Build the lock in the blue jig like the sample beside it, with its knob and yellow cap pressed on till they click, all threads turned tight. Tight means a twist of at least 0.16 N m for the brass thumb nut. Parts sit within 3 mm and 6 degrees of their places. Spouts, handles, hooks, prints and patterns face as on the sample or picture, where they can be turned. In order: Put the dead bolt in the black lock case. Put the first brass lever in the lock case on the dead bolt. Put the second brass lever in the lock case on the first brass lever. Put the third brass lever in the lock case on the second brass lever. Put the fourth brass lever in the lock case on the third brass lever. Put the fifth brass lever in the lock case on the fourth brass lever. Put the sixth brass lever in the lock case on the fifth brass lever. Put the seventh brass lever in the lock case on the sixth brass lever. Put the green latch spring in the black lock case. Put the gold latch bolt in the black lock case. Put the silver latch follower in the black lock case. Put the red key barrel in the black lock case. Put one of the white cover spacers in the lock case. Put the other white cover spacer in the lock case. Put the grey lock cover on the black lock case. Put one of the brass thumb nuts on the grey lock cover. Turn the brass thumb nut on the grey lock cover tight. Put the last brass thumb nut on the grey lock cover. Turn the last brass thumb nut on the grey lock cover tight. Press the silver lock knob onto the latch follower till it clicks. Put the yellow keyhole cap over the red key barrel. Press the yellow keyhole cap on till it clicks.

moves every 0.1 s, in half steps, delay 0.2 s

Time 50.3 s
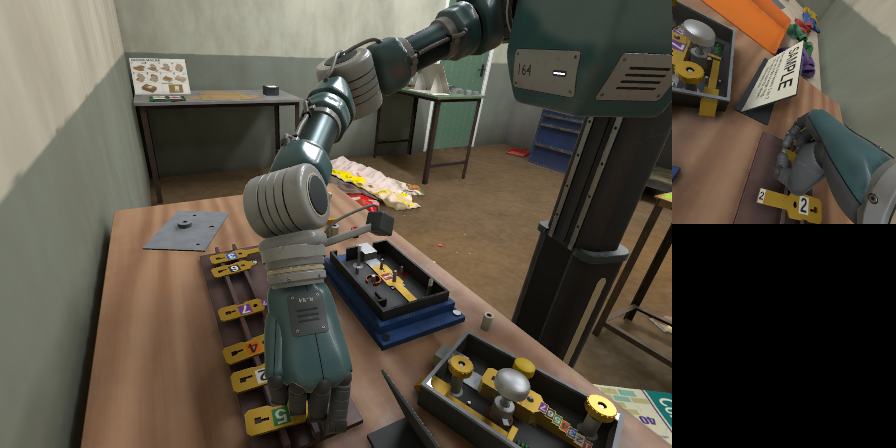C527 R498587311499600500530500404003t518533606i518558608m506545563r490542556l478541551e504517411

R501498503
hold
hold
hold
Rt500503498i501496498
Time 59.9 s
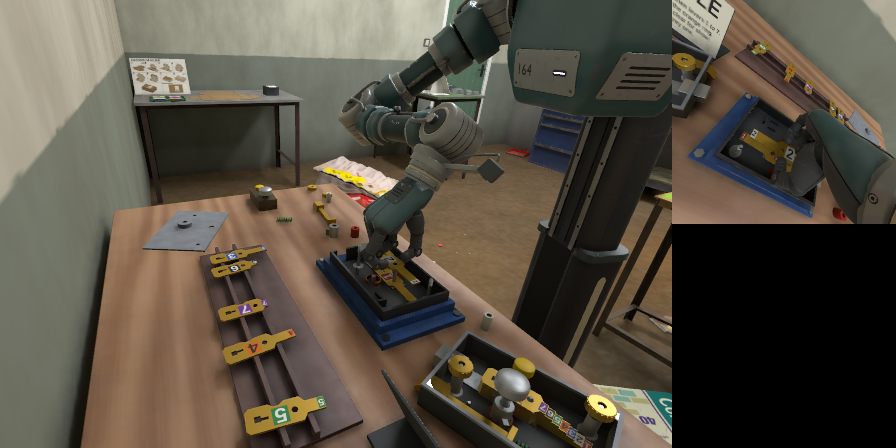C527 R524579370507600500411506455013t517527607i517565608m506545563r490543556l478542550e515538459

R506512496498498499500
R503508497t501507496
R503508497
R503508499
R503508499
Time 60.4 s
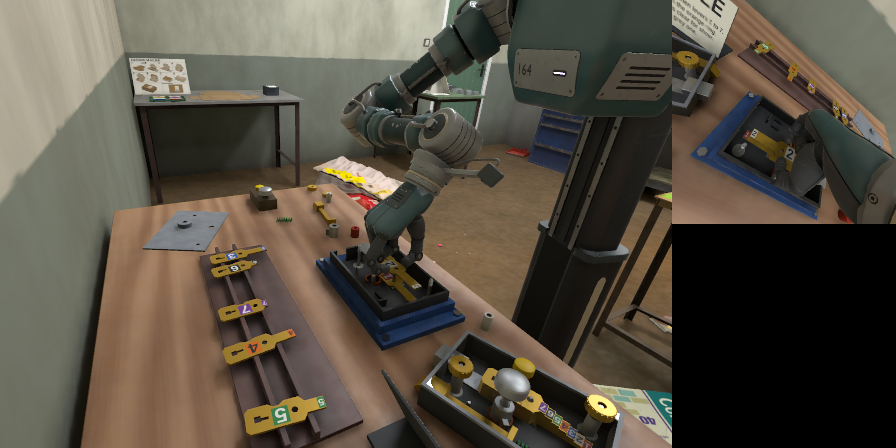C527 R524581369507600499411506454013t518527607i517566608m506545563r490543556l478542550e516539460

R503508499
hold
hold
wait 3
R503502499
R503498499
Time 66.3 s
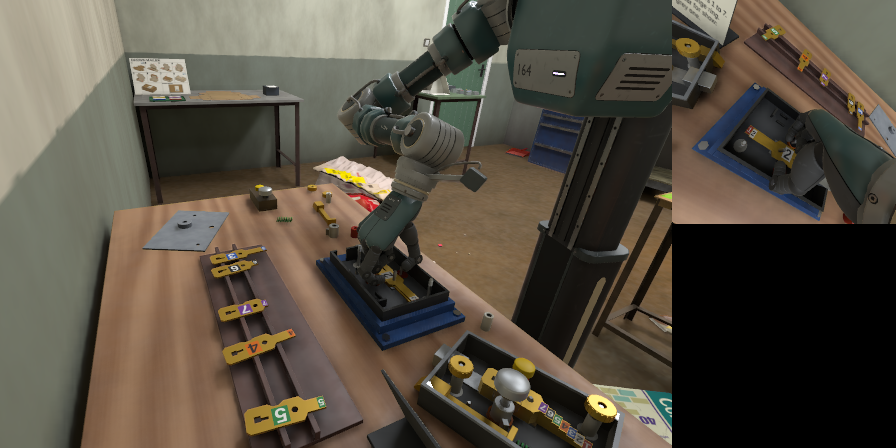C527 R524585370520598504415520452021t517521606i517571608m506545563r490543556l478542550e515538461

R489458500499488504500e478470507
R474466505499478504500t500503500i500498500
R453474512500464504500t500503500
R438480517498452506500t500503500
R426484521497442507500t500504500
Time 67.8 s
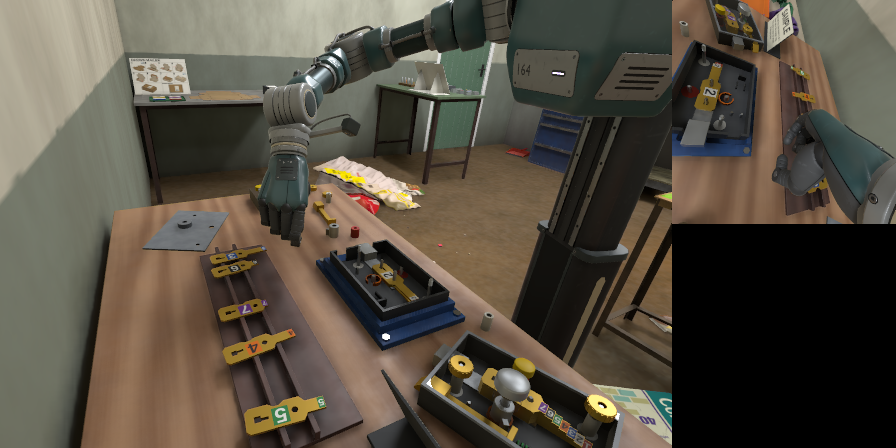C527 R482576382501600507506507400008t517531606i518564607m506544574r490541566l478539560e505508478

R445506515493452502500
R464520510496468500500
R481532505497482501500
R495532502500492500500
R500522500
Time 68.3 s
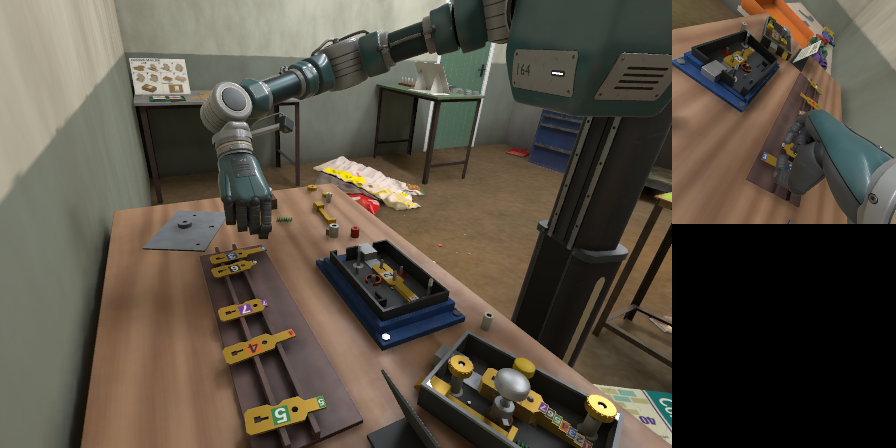C527 R465578387499600500548500412008t517530606i518564608m506544574r490541566l478539560e502512467

hold
hold
hold
hold
hold
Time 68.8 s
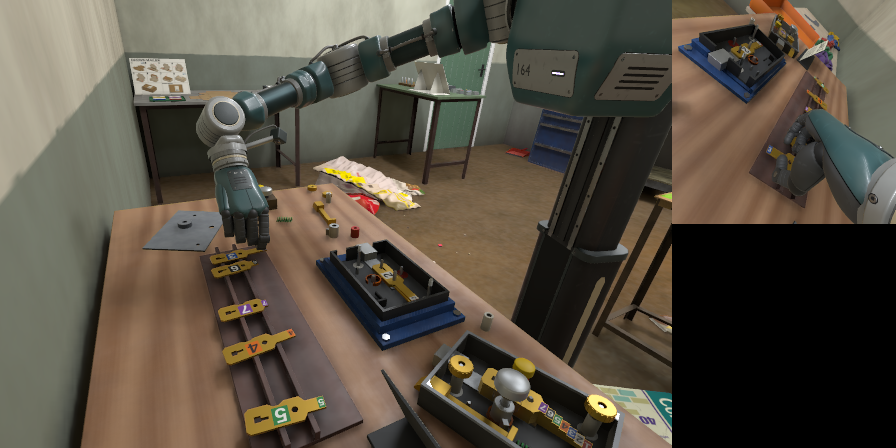C527 R464583387499600500551500414008t517530606i518564608m506544574r490541566l478539560e502514465

R502512501e501498498
R501524503500502500500
R502526501
R503520499
R503510499
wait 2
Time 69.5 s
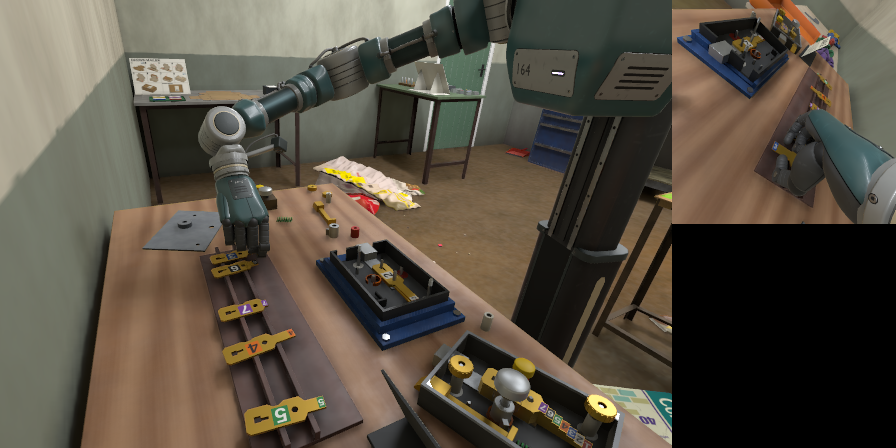C527 R464587387500600500551500414008t517530606i518564608m506544574r490541566l478539560e502516464

hold
hold
hold
R503496499
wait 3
Rt500502500i500498500
Rt500505500i500495500
hold
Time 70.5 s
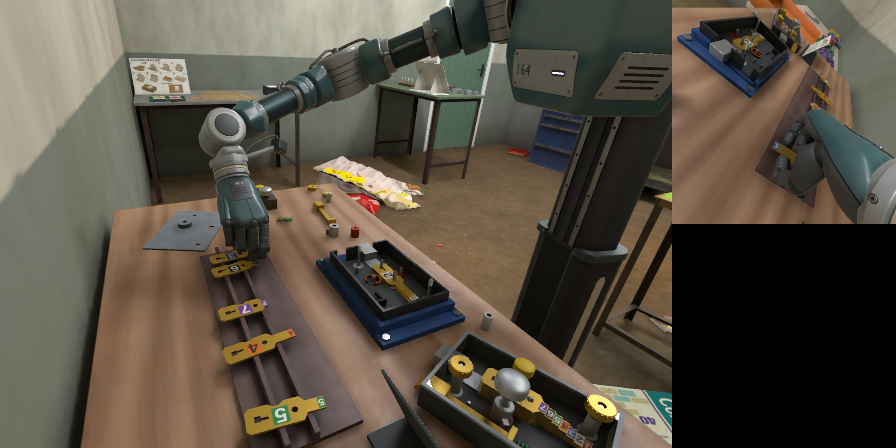C527 R464587388499600500551500414008t517530606i518564608m506544574r490541566l478539560e502516464

Ri500495500
Ri500495500
Rt500497500i500499500
Rt501500498i501497498m500500498r500500498l500500498
Rt501504497i501496497m500500497r500500497l501500497
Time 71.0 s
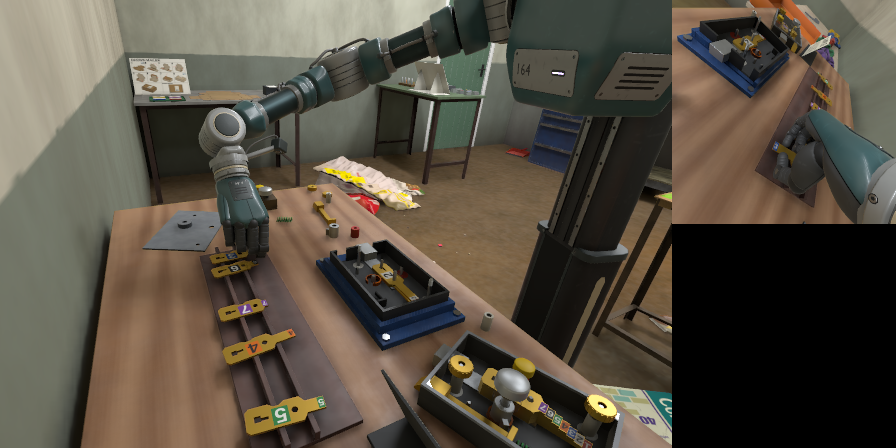C527 R464587388499600500551500414002t517534607i518559608m506544574r490541566l478539560e502516464

Rt501507498i501494497m500500497
Rt500506498m500500497r500500497l501501497
Rm500500497r500500497
Ri501493497m500500497l501500498
Rm500500497r500500497l500500498
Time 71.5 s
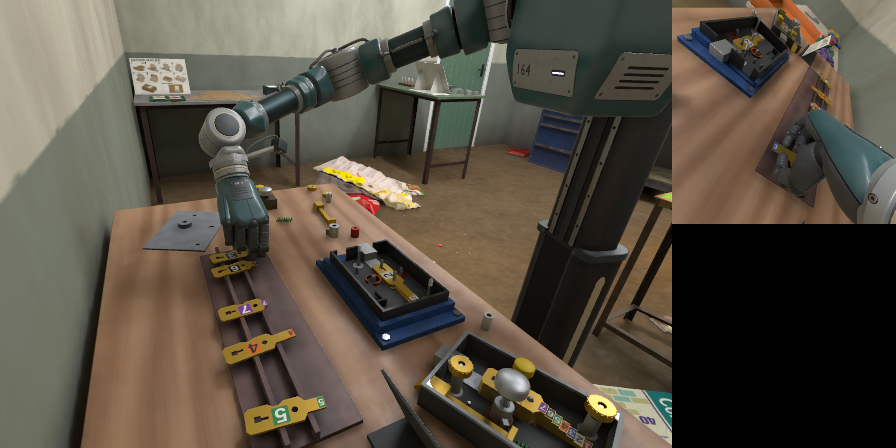C527 R464587388499600500551500414002t518534606i518558608m507544571r490541563l479540556e502516464

hold
R499500502m500500497r500501497l500500498
R496500511
R494498517m500500497r500501497l500501498
R492498521
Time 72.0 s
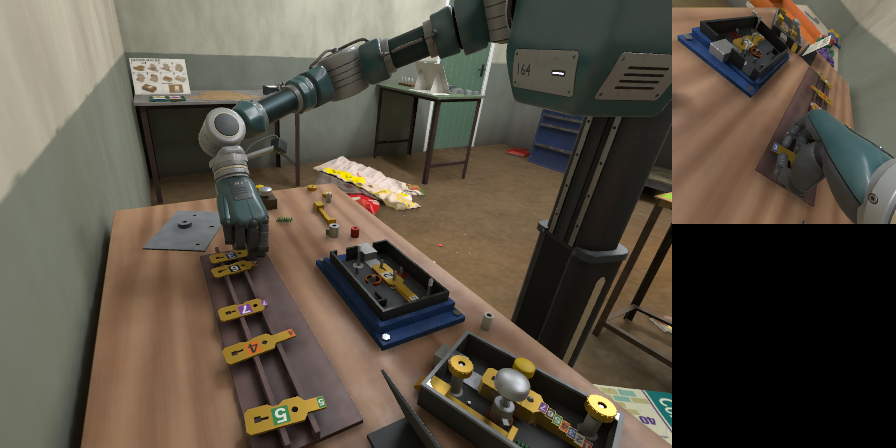C527 R464587388499600500551500414002t517533606i518558608m507544566r490541559l479540554e502516464

R494498515
Rt501506497m500501498r500501499l500501499
hold
hold
Rt501503498i501497498
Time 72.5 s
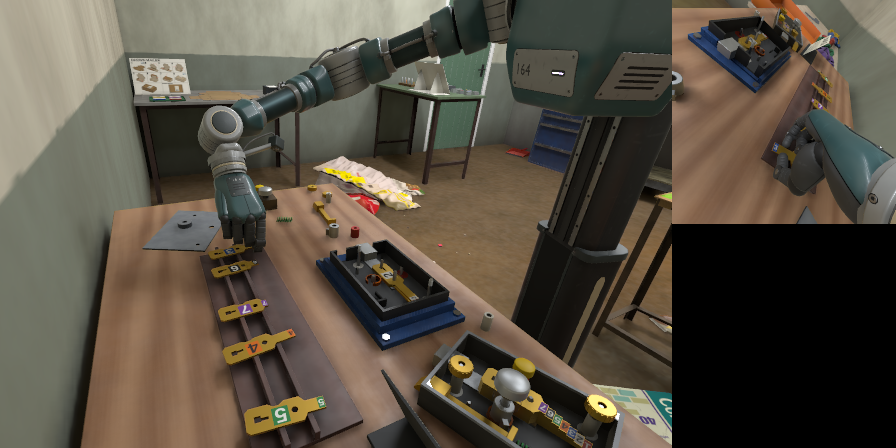C527 R462587392500600500550500414003t517533606i518558608m507544563r490542557l478541551e503516465

Rt499500500i500499500m500499501r500499500
Rt500499500i500501500
Rt500498500i500502500
Rt500497500i500503500
Rt500494502i499507500m500500504r500500503l501498502
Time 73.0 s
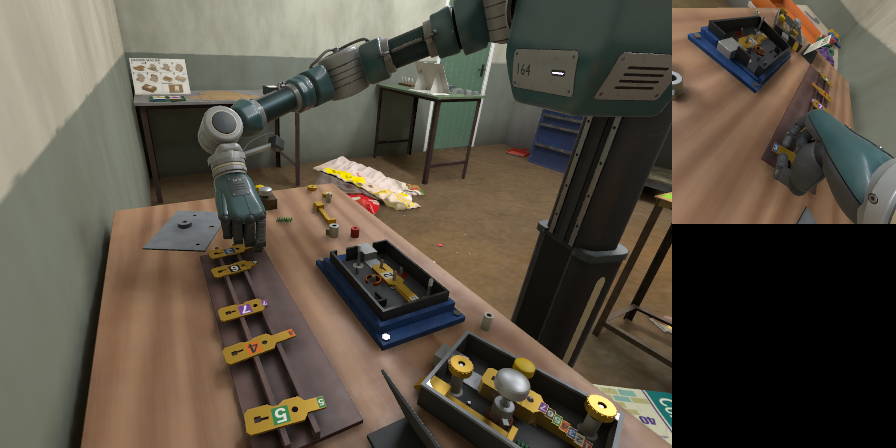C527 R462587392499600500551500414003t517533606i518558608m507544563r490541556l478541551e503516465

Rt500496500m500500506r500499504l501497503
Rt500498500m500499507r499501505l500498505
Rm500500506r500499505
Rm500500505r500499504l500500503
Ri500500499r500498503
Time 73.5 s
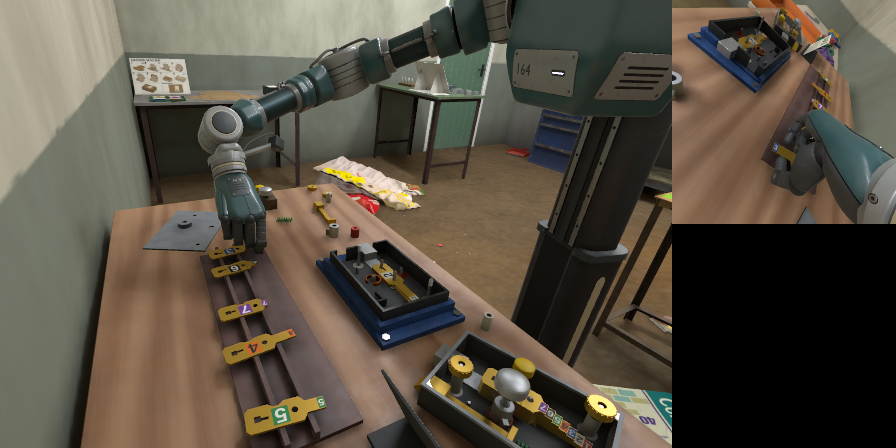C527 R462587391499600500551500414011t517528607i517566608m507543570r490541561l478539555e503516465

Rr500500502l501500502
Rr500500502
Rl501500502
hold
R503496499t500497499i500503500l500500501
R503484499t499493501i499507500
R501468498
R492458493t499496500
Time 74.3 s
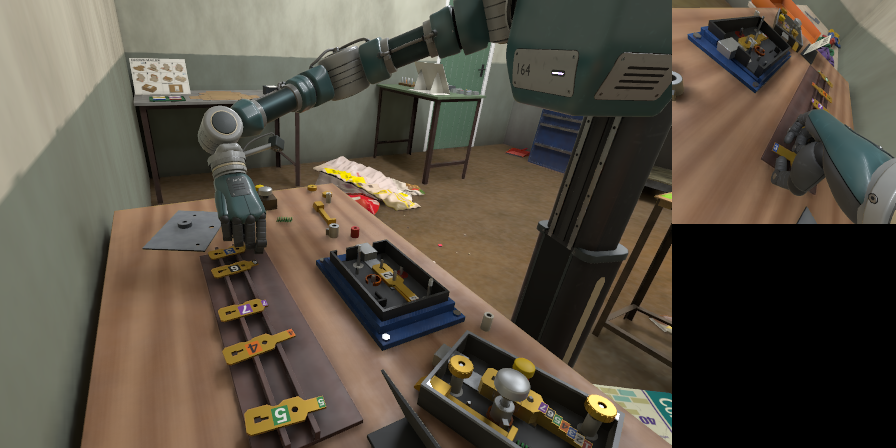C527 R462587391500600500551500414012t517528607i517566607m507543574r490540566l479539559e503516465

R482458486500498500500
R471468480500496500500
R467482479500496500500
R476504484
R487522491500498500500
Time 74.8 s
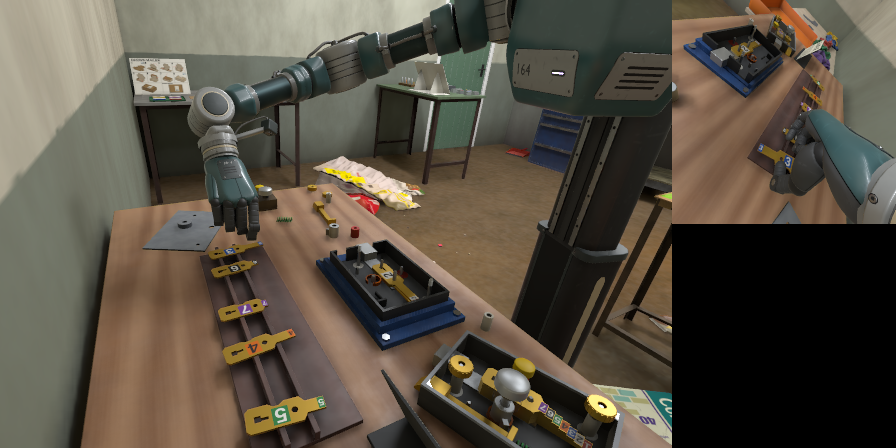C527 R458579390499600500552500414021t516522606i517573607m507543574r490540566l479539559e501512463

R497526497
R501520498
R503510499
Re498496495
hold
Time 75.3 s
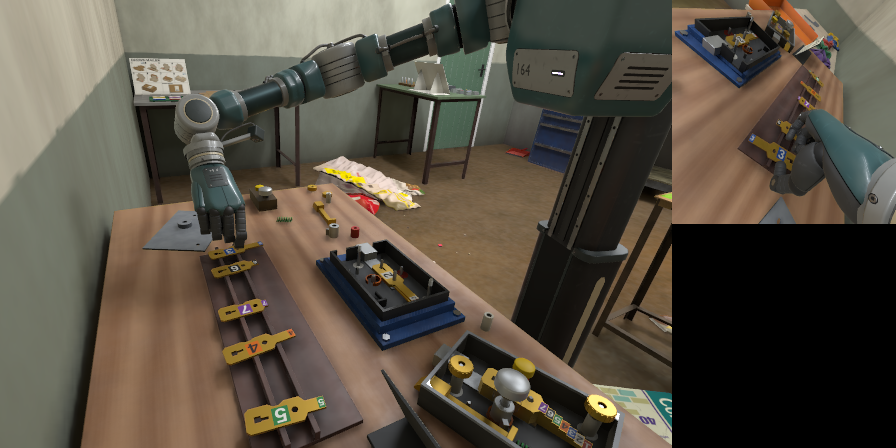C527 R454582387500600499553500415021t516522606i517573607m507543574r490540566l479539559e499514456

hold
hold
R503512497
R503524497502498501500
R503526497
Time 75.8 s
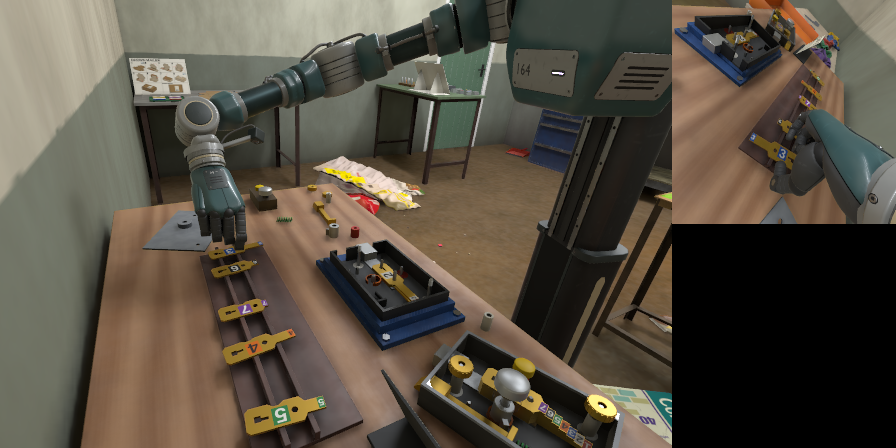C527 R454583387500600500553500415021t516522606i517573607m507543574r490540566l479539559e499513456

R503518497
R503508497500498500500
R504504500
hold
Ri500501501
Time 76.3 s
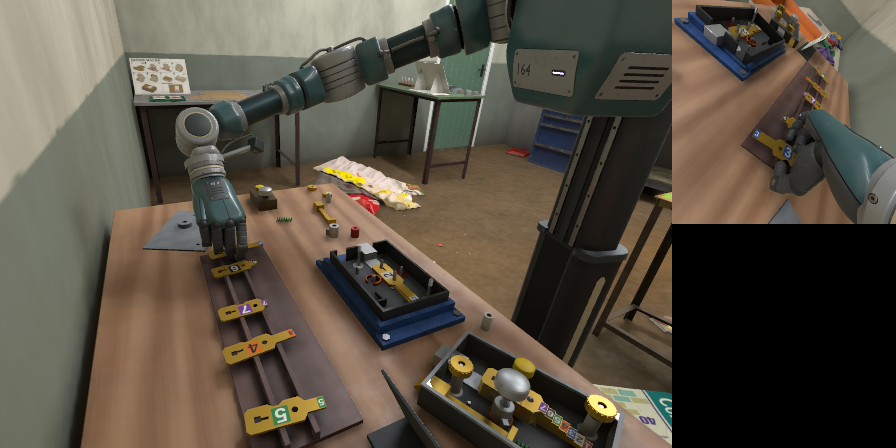C527 R454588387500600500554500416021t516522606i517572607m507543574r490540566l479539559e500516453

hold
hold
Rt501505500i500496501
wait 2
Ri500496501
R502502501t500501500i500496501
Rt500501500i500496501
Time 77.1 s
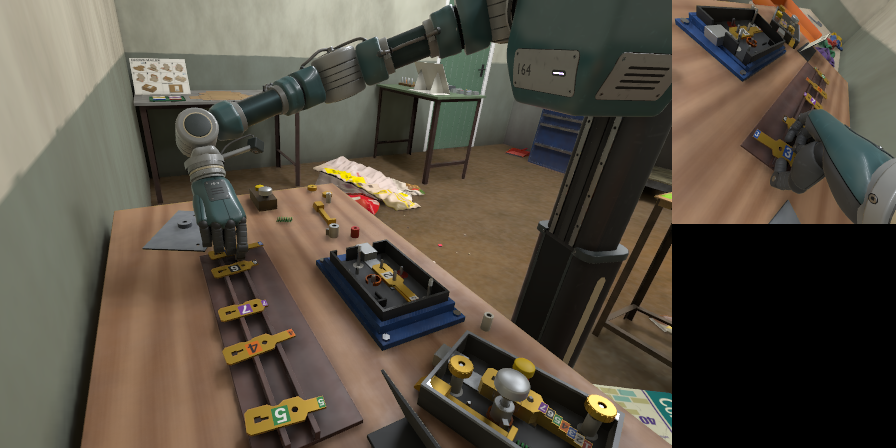C527 R455588387500600500554500416015t517526606i517569607m507543574r490540566l479539559e500516453

Rt500503500i500496501
Rt500500499i500499500
Rt500503499i500497499m500500499r500501499l500501499
Rt500505497i501495497m500500497r500500497l501500497
Rt501506498i501494498
Rt501507498i501493498m500500497r500500497l501500497
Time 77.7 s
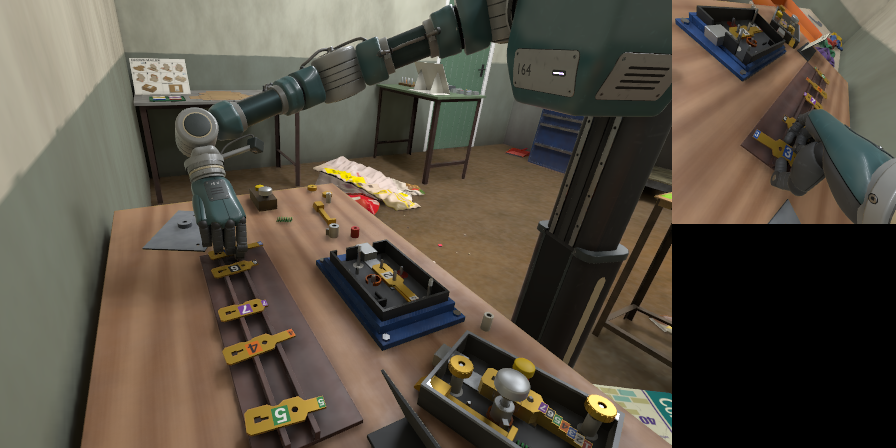C527 R454588387500600500554500416013t517526606i517566607m507543573r490540565l479539559e500516453

Rm500500497r500500497l501500497
Rm500500497r500500497
Rm500500497r500500497l500500498
R504500500
R504484500m500500497r500500497l500501498
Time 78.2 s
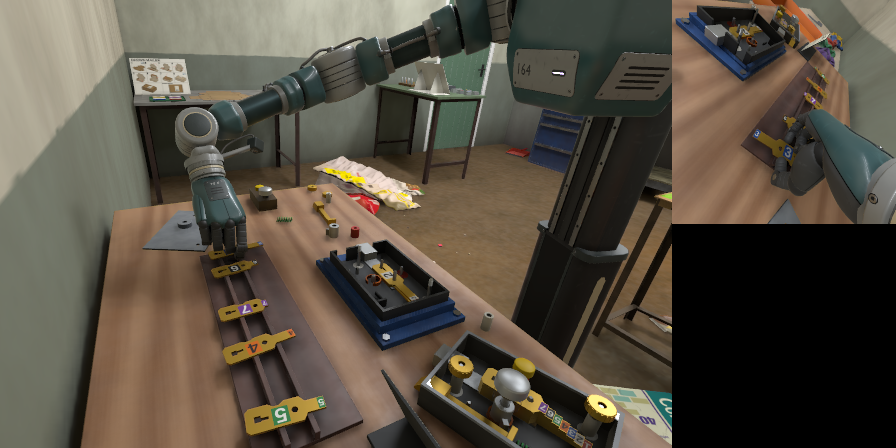C527 R454587387500600500554500416013t517527607i517566607m507544569r491540561l480539555e500516453

R506468500500502500500
R514458497500510500500
R531464493502520501500t500507497m500501498r499501499l500501499
R552472488502534501500e511484566
R568480483502546501500
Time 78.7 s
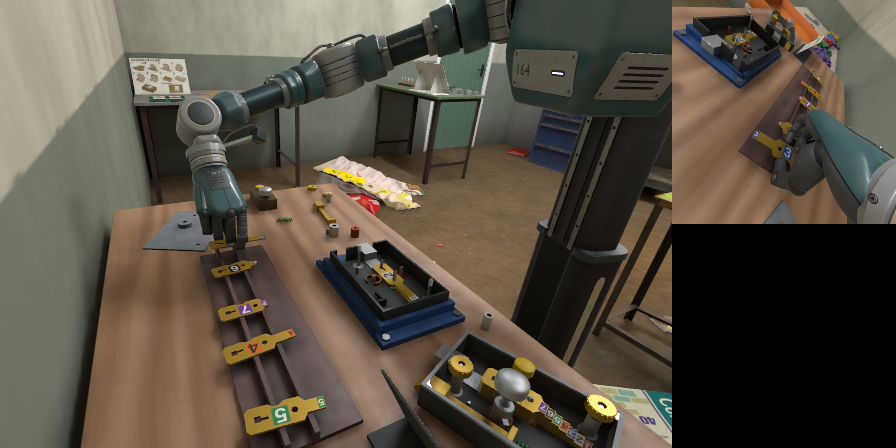C527 R456582387500600500551500414013t518527607i517565608m507544565r491540558l479540552e500514457

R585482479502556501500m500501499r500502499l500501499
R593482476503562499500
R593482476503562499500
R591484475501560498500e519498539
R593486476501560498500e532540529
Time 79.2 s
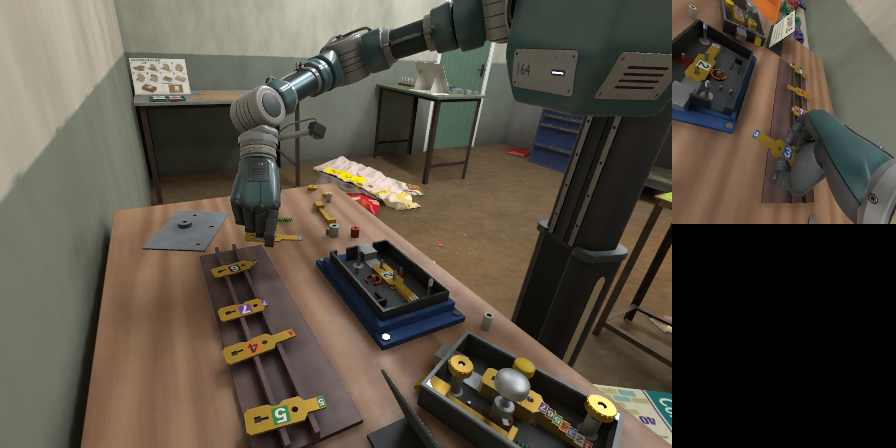C527 R474577383500600503509503400013t518527607i517566608m507545563r490542556l478542551e504509475

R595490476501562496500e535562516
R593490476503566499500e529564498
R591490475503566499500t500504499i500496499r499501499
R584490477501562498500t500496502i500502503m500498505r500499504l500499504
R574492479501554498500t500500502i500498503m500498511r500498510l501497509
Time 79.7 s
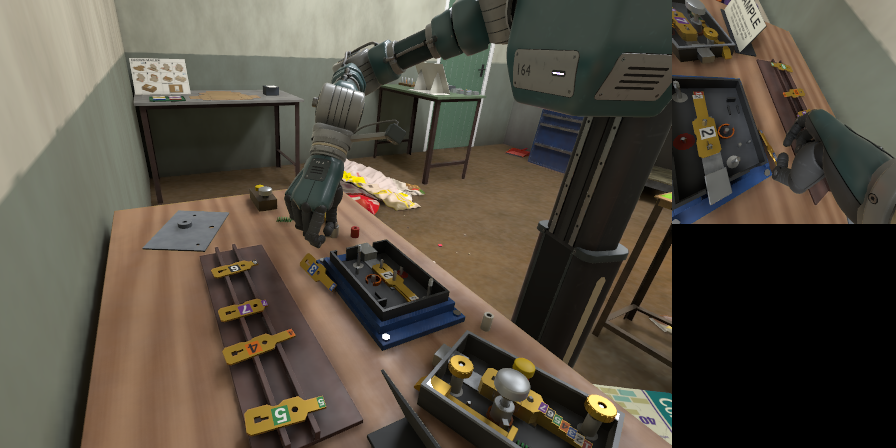C527 R497574377503600503458504410004t518533604i519559605m507545563r490542556l478542551e510517481

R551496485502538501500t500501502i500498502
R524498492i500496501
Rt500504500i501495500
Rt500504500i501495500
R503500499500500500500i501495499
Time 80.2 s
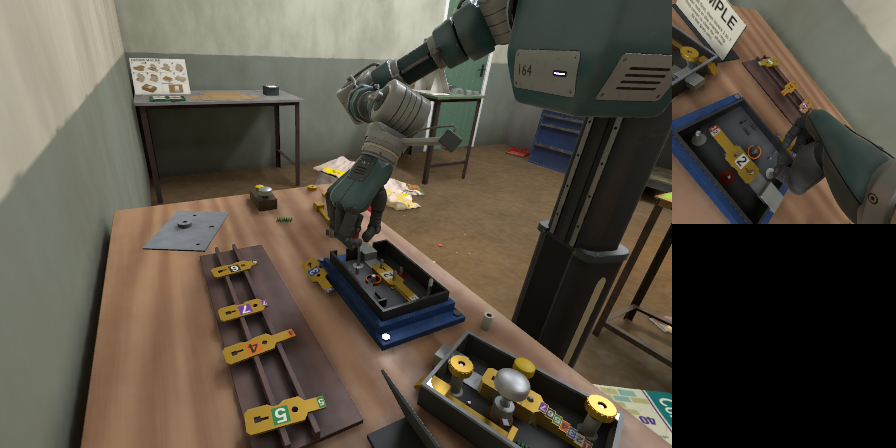C527 R510573374504600502430505428000t518535606i519556608m507543574r490540566l479539560e514529473

Rt500494500i499510500
Rt499488501i497517500
Rt499486500i497519500
Rt499489501
hold
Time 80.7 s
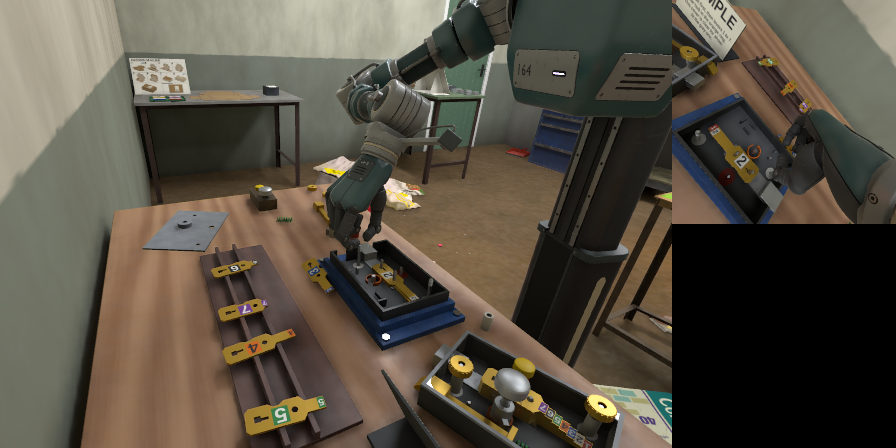C527 R510573374504600502430505428004t518532607i519561608m507543574r490540566l479539560e514529473

Rt500497500
Rt500499499
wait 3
R503480499t499495501i499505500
R501464498500498500500t498489507i498511507
R497464497500488500500t498486513i498516515
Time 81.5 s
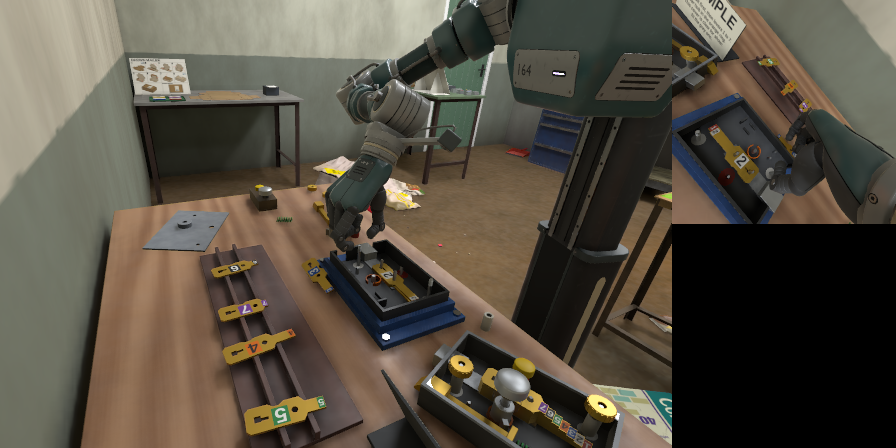C527 R510573374504600502431505428021t517522606i517572608m507543574r490540566l479539560e514529473

R493480495503478499500t499487515i499509514
R488496493505462498500i501503508
R482508491505448498500i501501503
R478516491505438498500
R476516491505436498500
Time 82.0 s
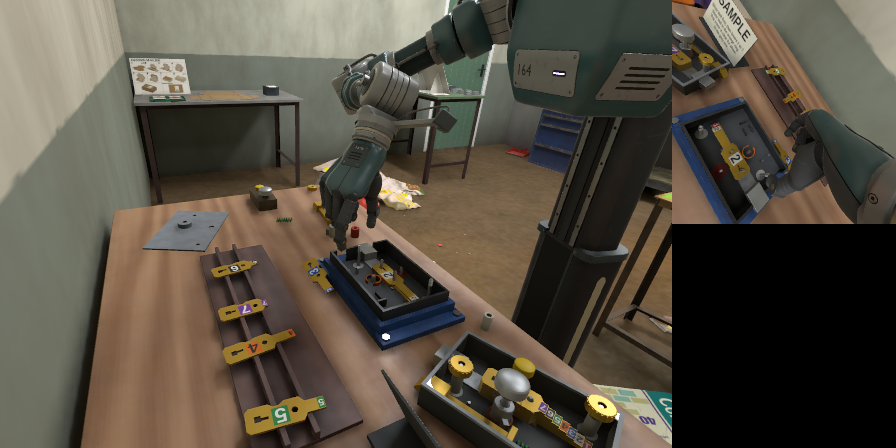C527 R508567373505600506446507416045t515504623i515587623m507543574r490540566l479539560e510524473

R476516491506434500500i500501500
R476516489506432500500
R478518490506432500500
R478518491506432502500
R481516493506438502500
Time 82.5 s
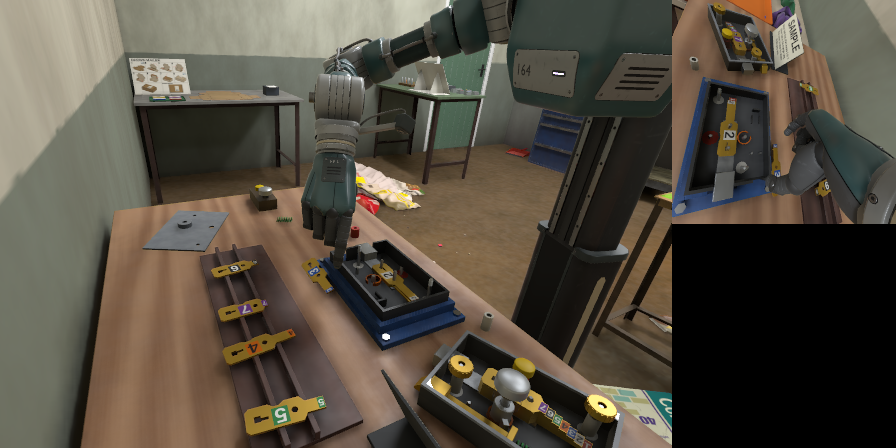C527 R501572371500599513499513401047t515505623i515589624m507543574r490540566l479539560e505516471

R485516494503446503500e484490464
R490526494503462503500
R494538498501478503500
R501536498502490501500
R502524501
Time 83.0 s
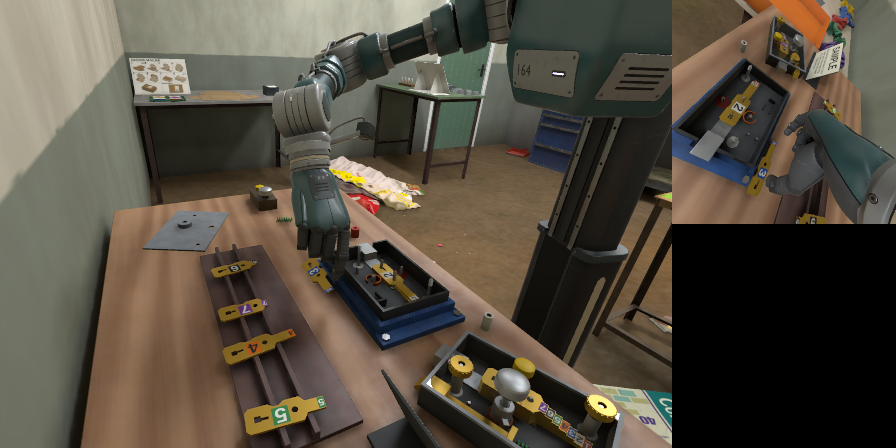C527 R496577370492598515542517411047t515505623i515589624m507543574r490540566l479539560e501513463

R501510498
hold
hold
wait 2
R504514500
R504526501
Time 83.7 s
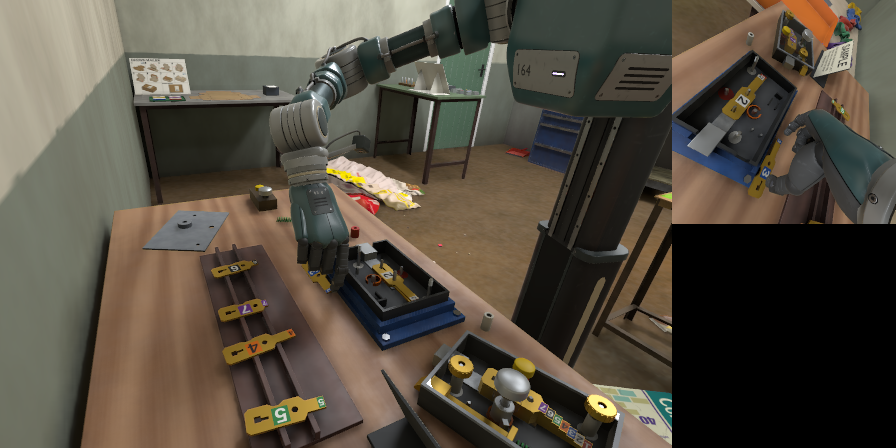C527 R496582370491598515544518412047t515505623i515589624m507543574r490540566l479539560e501515461

R500526506
R495512513
R493504519
R492502521
R490502520
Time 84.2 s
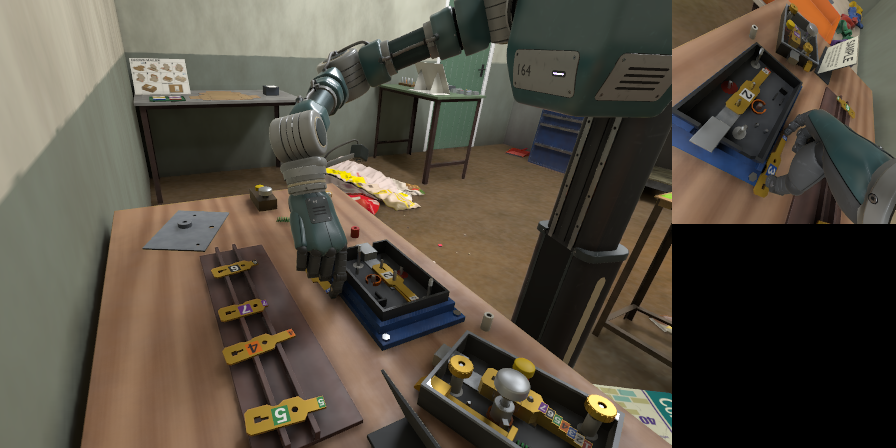C527 R495586372491598515544518412047t515505623i515590624m507543574r490540566l479539560e502517462

R490502522i500498500
R490502522
R491502522
R491500522i500498500
R491500522
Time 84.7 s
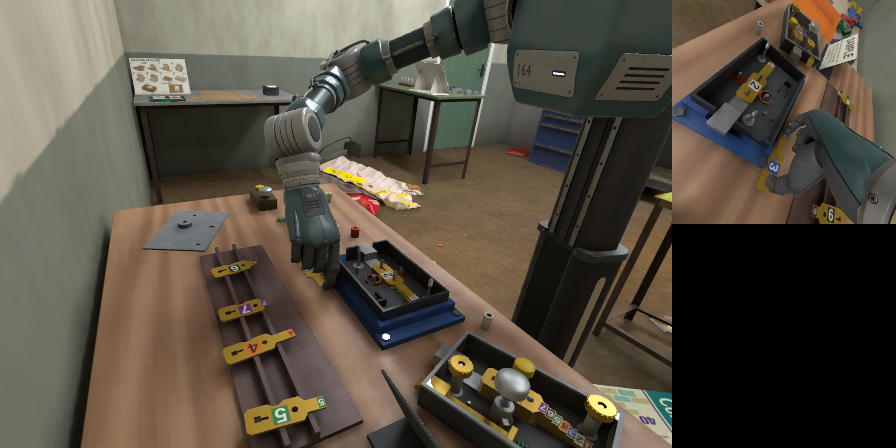C527 R492586377491599515544517412047t515505623i515590624m507543574r490540566l479539560e503517466

R490500520500500500500i500497500
R490500520
R492500521
R493500519
R495500513i500500501
